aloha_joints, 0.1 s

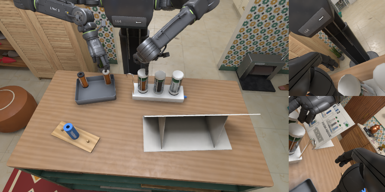R joints 112 49 -105 128 74 -57 52, 450 -79 248, 0 -1 -100, 82 57 -1, 74, tips 13 -4 105, 20 82 106, 6 82 106, -8 34 55, -18 33 50. L joints 119 25 -130 92 154 -81 -119, 428 109 217, -1 0 -100, 93 36 -1, 74, tips 13 4 105, 20 -83 105, 5 -83 105, -8 -34 55, -18 -33 50. Torso joints 741. Base. Camera 1016 142 775, -59 -3 -80, -7 100 2
[2.085, 0.437, -2.276, 1.603, 2.685, -1.408, -2.069, 0.92, 0.013, 0.004, 0.105, 0.020, -0.083, 0.105, 0.005, -0.083, 0.105, -0.008, -0.034, 0.055, -0.018, -0.033, 0.050, 1.947, 0.861, -1.824, 2.241, 1.285, -1.000, 0.902, 0.92, 0.013, -0.004, 0.105, 0.020, 0.082, 0.106, 0.006, 0.082, 0.106, -0.008, 0.034, 0.055, -0.018, 0.033, 0.050, 0.741, 0.000, 0.000, 0.000]

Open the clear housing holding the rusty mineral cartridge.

[2.085, 0.440, -2.277, 1.604, 2.684, -1.409, -2.072, 0.92, 0.013, 0.004, 0.105, 0.020, -0.083, 0.105, 0.005, -0.082, 0.105, -0.008, -0.034, 0.055, -0.017, -0.033, 0.050, 1.947, 0.856, -1.824, 2.239, 1.284, -1.001, 0.905, 0.92, 0.013, -0.004, 0.105, 0.020, 0.082, 0.106, 0.006, 0.082, 0.106, -0.008, 0.034, 0.056, -0.018, 0.033, 0.050, 0.741, 0.000, 0.000, -0.001]
